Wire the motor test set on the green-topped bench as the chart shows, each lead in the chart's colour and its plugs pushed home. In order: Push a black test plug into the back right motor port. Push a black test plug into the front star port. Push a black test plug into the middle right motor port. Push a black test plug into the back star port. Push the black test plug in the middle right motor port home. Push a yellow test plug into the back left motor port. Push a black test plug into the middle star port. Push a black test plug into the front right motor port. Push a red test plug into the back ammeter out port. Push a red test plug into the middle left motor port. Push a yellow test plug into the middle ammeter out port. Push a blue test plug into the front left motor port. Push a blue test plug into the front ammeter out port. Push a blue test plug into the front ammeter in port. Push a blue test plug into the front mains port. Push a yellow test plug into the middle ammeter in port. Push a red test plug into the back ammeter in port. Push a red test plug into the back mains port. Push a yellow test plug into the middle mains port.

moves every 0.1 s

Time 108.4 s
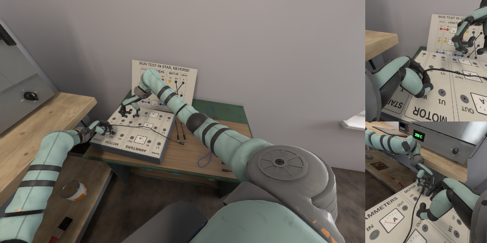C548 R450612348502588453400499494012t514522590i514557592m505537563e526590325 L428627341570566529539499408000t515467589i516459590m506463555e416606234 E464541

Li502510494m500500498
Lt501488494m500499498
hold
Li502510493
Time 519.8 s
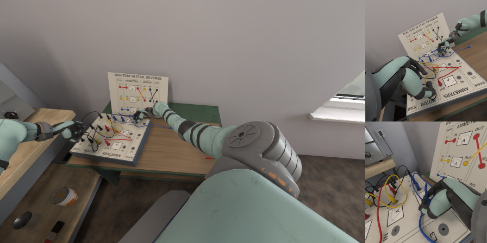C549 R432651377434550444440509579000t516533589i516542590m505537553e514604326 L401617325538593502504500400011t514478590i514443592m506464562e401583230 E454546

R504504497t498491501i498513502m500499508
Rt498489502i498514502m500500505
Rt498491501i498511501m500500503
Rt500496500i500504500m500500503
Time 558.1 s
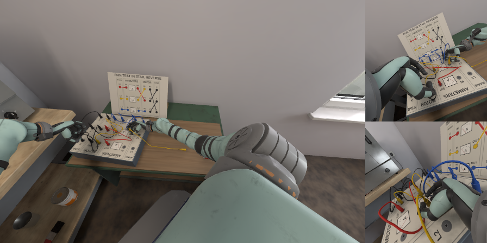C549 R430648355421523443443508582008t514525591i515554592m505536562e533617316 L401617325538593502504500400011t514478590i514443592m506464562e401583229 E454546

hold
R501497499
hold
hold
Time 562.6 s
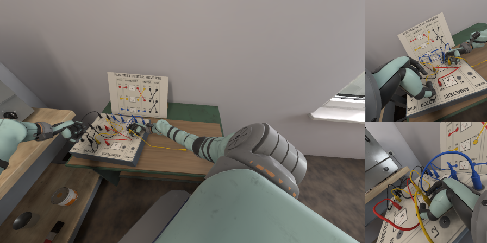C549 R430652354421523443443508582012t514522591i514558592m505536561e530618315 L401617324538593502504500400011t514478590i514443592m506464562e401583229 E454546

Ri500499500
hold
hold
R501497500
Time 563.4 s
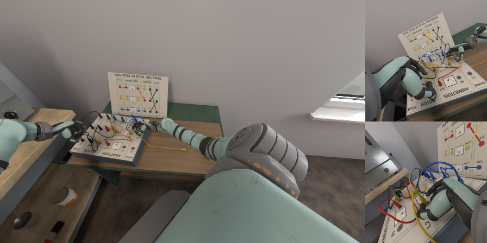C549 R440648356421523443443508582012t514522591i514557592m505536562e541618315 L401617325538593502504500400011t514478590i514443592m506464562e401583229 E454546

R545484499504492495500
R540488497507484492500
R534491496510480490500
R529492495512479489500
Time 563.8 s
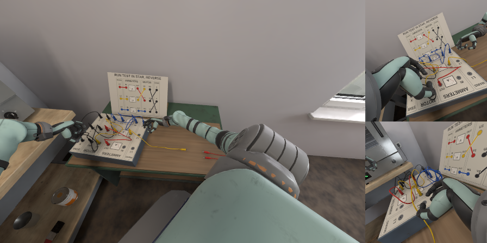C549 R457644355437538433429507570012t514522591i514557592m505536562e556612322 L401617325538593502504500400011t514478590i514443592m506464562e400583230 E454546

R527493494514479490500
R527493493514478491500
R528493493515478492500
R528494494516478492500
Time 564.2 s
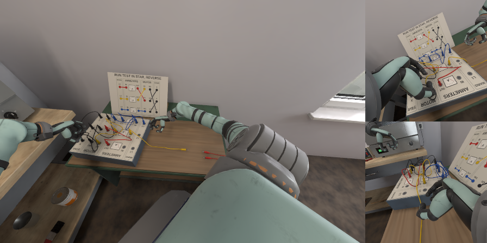C549 R471643352466561428412505546012t514522591i514557592m505536562e563604328 L401617325538593502504500400011t514478590i514443592m506464562e401583229 E454546

R528495493516478493500
R528497492516478495500
R528500492517479497500
R528502492517479498500
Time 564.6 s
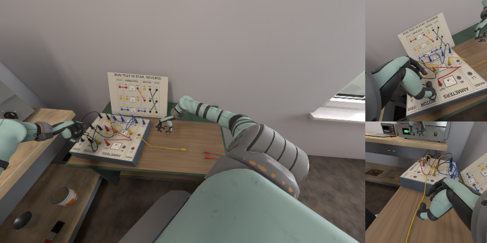C549 R484643350493580440402504518012t514522591i514557592m505536562e569597331 L401617325538593501504500400011t514478590i514443592m506464562e401583229 E454546

R528502491517478499500
R529503491517478500500
R530503491517479501500
R530503491517479503500
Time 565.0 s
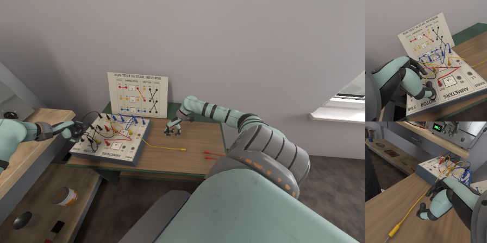C549 R497645347508593464401504487012t514522591i514557592m505536562e577594329 L401617325538593502504500400011t514478590i514443592m506464562e400583229 E454546

R530504491516479505500
R530504491516479505500
R531504491516479506500
R531505490515479508500
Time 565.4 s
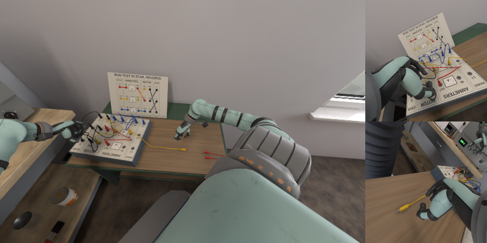C549 R511648344507599491410503456012t514522591i514557592m505536562e587592321 L401617325538593502504500400011t514478590i514443592m506464562e400583229 E454546

R531506490514480509500
R532506491513480510500
R532507492513479511500
R532510492512479512500
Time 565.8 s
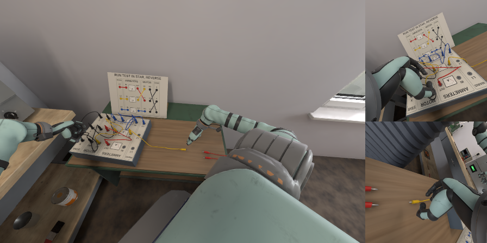C549 R524651342490599513428501431012t514522591i514557592m505536562e598593309 L401617325538593502504500400011t514478590i514443592m506464562e400583230 E454546

R532511492511480513500
R532511492510480514500
R531511493509480514500
R530510493507481514500
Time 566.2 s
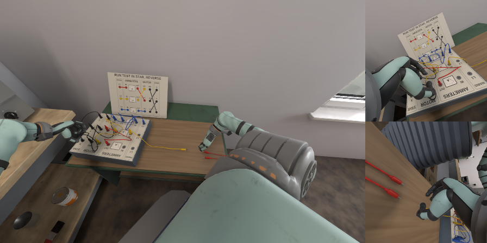C549 R536656340467592520449500414012t514522591i514557592m505536562e603596296 L401617325538593502504500400011t514478590i514443592m506464562e400583230 E454546

R526509494505484513500
R522508496504487511500
R517505497503489508500
R512503497502492505500
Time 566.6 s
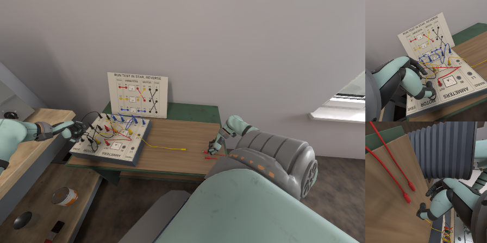C549 R547660337444581515472499404012t514522591i514557592m505536562e603597292 L401617325538593502504500400011t514478590i514443592m506464562e400583230 E454546

R506501498502496503500
hold
hold
hold
hold
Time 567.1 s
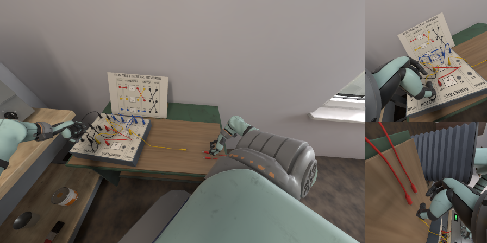C549 R549661337441580515476500403012t514522591i514557592m505536562e603597292 L401617325538593502504500400011t514478590i514443592m506464562e400583230 E454546

R498509499499499499500
R495519499499497498500
R494522499
R495521499500498499500
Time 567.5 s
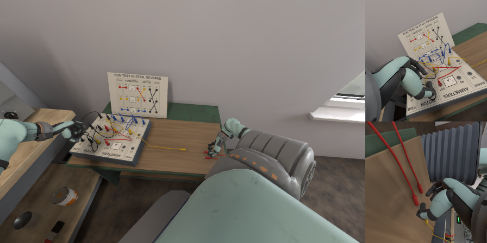C549 R547668337442580512478499402012t514522591i514557592m505536562e599601294 L401617325538593502504500400011t514478590i514443592m506464562e400583230 E454546

R498517498
R500512498
R501507498
hold
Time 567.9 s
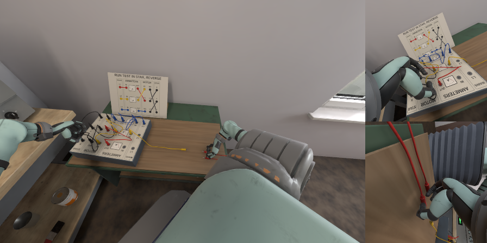C549 R547673338442581511480498402011t514522591i515555590m505536562e596604296 L401618325538593502504500400011t514478590i514443592m506464562e401583230 E454546

R501506498
hold
Rt501500501
Rt501503501i500496501
hold
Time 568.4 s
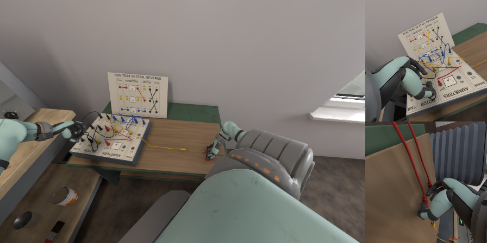C549 R547674337442581511480499402011t513523590i514557591m505536562e596604296 L401617325538593502504500400011t514478590i514443592m506464562e400583230 E454546

Rt501504501
Ri501495500
hold
Rt501498500
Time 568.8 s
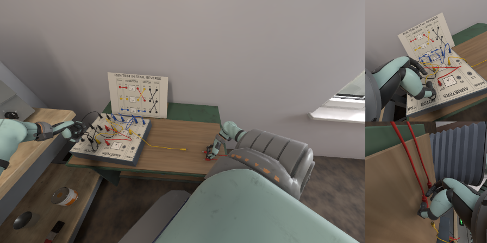C549 R547674337442581511480499402008t513525591i514556592m505536562e596604296 L401617325538593502504500400011t514478590i514443592m506464562e400583231 E454546

hold
Ri500495500
hold
Rt501500500i500499500
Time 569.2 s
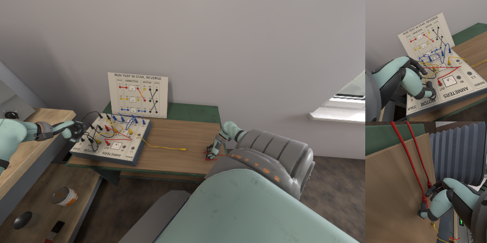C549 R547674337442581511480499402009t513524590i515554591m505536562e596604296 L401617325538593502504500400011t514478590i514443592m506464562e401583231 E454546

Rt502504498i501496498m500500499
Rt502508497i502492497m500500497
Rt502510496i502490496
Rm500500497
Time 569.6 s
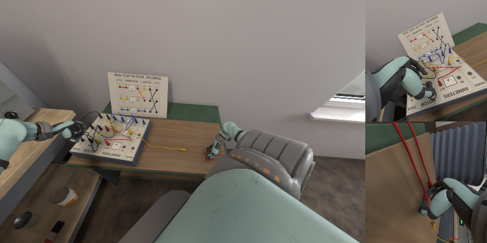C549 R547674337442581511480499402001t515530588i516551589m505536559e596605295 L401617325538593502504500400011t514478590i514443592m506464562e401583230 E454546

Rm500500497
Rt501505498i501493498
Rm500500497
Rt501506498i501492498
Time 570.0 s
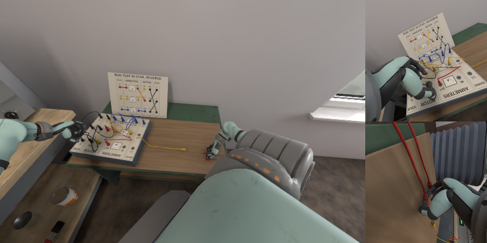C549 R547674337442581511480499402001t515530588i515551590m505537556e596605295 L401617325538593502504500400011t514478590i514443592m506464562e401583230 E454546

Rm500500498
R500491500500501499500
R498478500500502498500t501507497i501491497m500501498
R491466499499508495500t501506497i501493497e514486494
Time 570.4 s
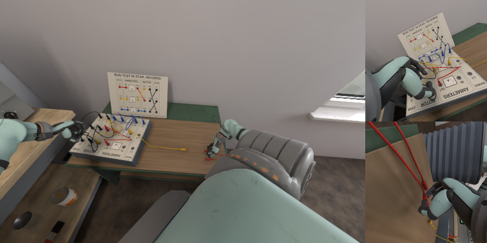C549 R546668337445583513476500403001t515529589i515550591m505537554e598602294 L401617325538593501504500400011t514478590i514443592m506464562e400583230 E454546

R483460498497516491500
R478457497495521488500t501507497i502493497m500501499
R475456497494522487500t501509496i502492496
R475456499492523488500
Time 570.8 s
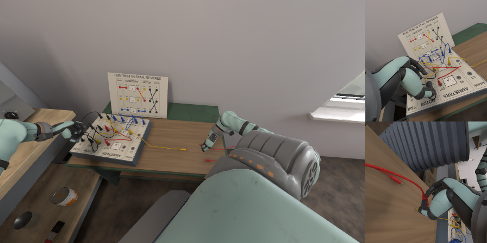C549 R538653337465591520451500413002t515530590i516550591m505538553e605593295 L401618325538593502504500400011t514478590i514443592m506464562e400583230 E454546

R475457499491523489500i501491496
R473462499490523489500t501509496
R469469498489523490500
R463479498488523492500
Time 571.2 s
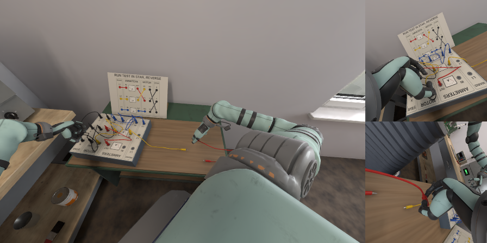C549 R524636337491599513421500439001t514530590i517550592m505538553e605582306 L401618325538593501504500400011t514478590i514443592m506464562e400583230 E454546

R458490499487524492500e480499534
R456497500486524493500
R456498500486523495500
R457497499486523496500
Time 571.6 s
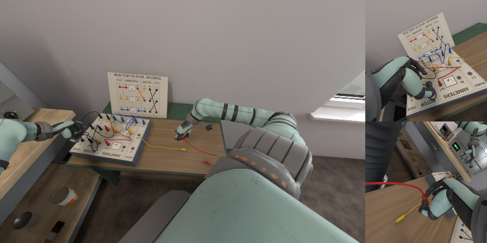C549 R506635336503600492404500470001t514530590i517550592m505538553e595583321 L401617325538593501504500400011t514478590i514443592m506464562e400583230 E454546

R457498499485524497500
R457498499485524499500
R457498499485523500500t502509496i500490494e472521510
R457499498485524502500
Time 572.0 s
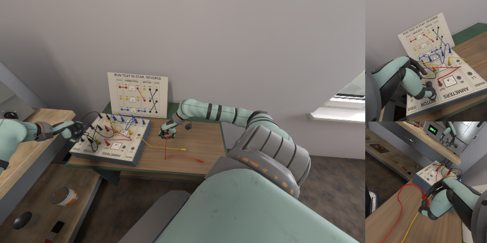C549 R487635335499595469400500506002t514530590i515549592m505538553e582589328 L401617325537593502504500400011t514478590i514443592m506464562e400583229 E454546

R458499496485524503500
R459499493486523504500
R459500491486524505500
R458501489486524506500e476531487
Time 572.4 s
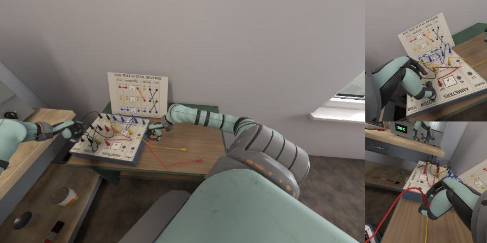C549 R468636332479585452409501541002t515530590i515549592m505538553e571599328 L401617325538593501504500400011t514478590i514443592m506464562e401583229 E454546

R459502488487524508500
R459501488488524509500
R459501488489524510500
R459501487490524511500
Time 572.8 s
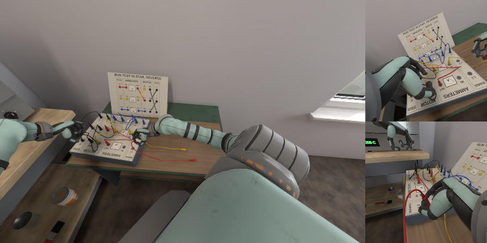C549 R449636327451571449429500570001t515530590i515549591m505538553e560614318 L401617325538593501504500400011t514478590i514443592m506464562e401583229 E454546

R459502487490524512500
R463506491491524513500
R470512497493523512500
R478518505495520511500e476513463
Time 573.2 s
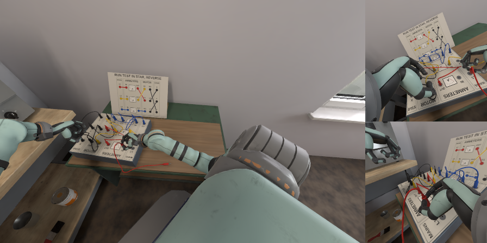C549 R433640326424553462456500590001t515530590i515549591m505538553e546627296 L401617325538593502504500400011t514478590i514443592m506464562e401583230 E454546

R485521513497516509500e484505484
R490516516498510506500e487501498
R492507516
R495502511i502491495
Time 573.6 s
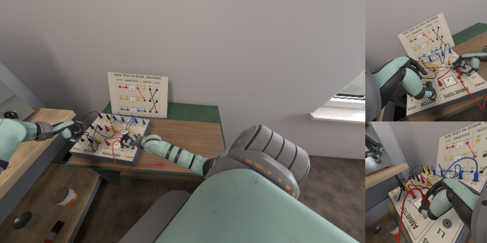C549 R428646333417547470466500594001t515530590i515549591m505538553e540628294 L401617325538593502504500400011t514478590i514443592m506464562e401583230 E454546

Rt501506497i501494497
Rt501504498i501496498
hold
R500499499
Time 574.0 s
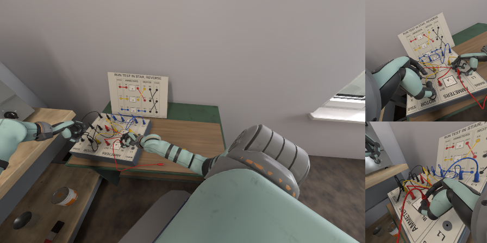C549 R428646334417547471467500594002t515529590i515549592m505538553e540627295 L401617325538593502504500400011t514478590i514443592m506464562e401583230 E454546

R500501499498500504500
R501504499494500510500
R502503499495500509500
R501500500498500504500
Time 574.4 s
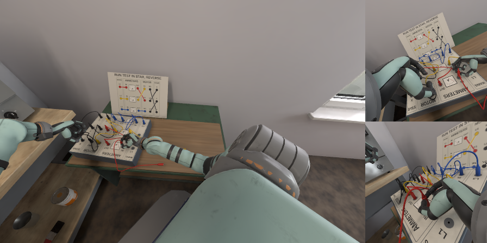C549 R428647333412536468467502594002t515529590i516549592m505538553e541627296 L401617325538593502504500400011t514478590i514443592m506464562e401583230 E454546

hold
hold
R501498498502500499500
R501499499504500498500
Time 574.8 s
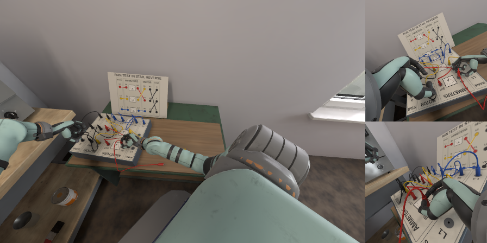C549 R427647333412537469467501594002t515529590i515549592m505538553e541627296 L401617325538593502504500400011t514478590i514443592m506464562e401583230 E454546

R501502499503500498500
R501504499
R500503499
R500502500
